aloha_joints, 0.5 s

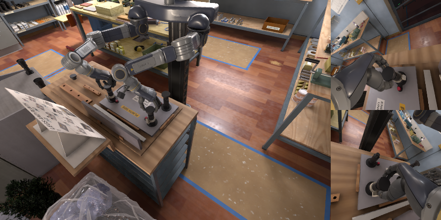R joints 25 89 -80 46 117 -113 -112, 522 -172 1001, 0 0 -100, -78 63 0, 44, tips 15 16 125, 24 75 126, 6 74 126, -10 40 66, -21 39 59. L joints 3 103 -113 46 96 -115 147, 567 158 1002, 0 0 -100, 37 -93 0, 44, tips 15 -16 125, 24 -75 125, 6 -75 125, -10 -40 66, -22 -39 60. Torso joints 562. Base. Camera 1001 509 1605, -57 -34 -75, -48 88 -4
[0.058, 1.792, -1.977, 0.801, 1.675, -2.005, 2.567, 0.46, 0.015, -0.016, 0.125, 0.024, -0.075, 0.125, 0.006, -0.075, 0.125, -0.010, -0.040, 0.066, -0.022, -0.039, 0.060, 0.431, 1.556, -1.402, 0.797, 2.039, -1.975, -1.947, 0.45, 0.015, 0.016, 0.125, 0.024, 0.075, 0.126, 0.006, 0.074, 0.126, -0.010, 0.040, 0.066, -0.021, 0.039, 0.059, 0.562, 0.000, 0.000, 0.000]

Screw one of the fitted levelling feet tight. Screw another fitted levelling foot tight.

[0.315, 1.935, -1.935, 1.384, 1.425, -1.590, 2.051, 0.27, 0.016, -0.032, 0.122, 0.023, -0.068, 0.124, 0.006, -0.069, 0.123, -0.010, -0.040, 0.063, -0.021, -0.040, 0.058, 0.811, 1.503, -1.384, 1.311, 1.995, -1.374, -1.010, 0.28, 0.017, 0.032, 0.121, 0.023, 0.068, 0.124, 0.006, 0.067, 0.123, -0.010, 0.040, 0.063, -0.021, 0.039, 0.056, 0.563, 0.000, 0.000, 0.000]
